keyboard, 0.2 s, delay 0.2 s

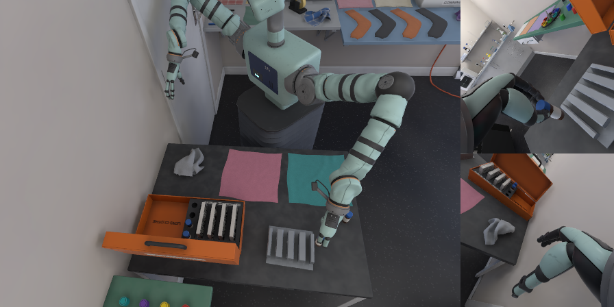R -287 736 893, 0 100 0, -42 0 -91, 81, tips 13 -10 103, 18 89 104, 3 90 105. L 222 852 281, -1 100 -4, 37 5 93, 15, tips 13 -24 104, 17 -52 105, 3 -51 105. Base. Camera 1010, -6 80 59, 100 8 0

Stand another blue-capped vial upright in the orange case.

L> a40 r3 w14 e4 x14
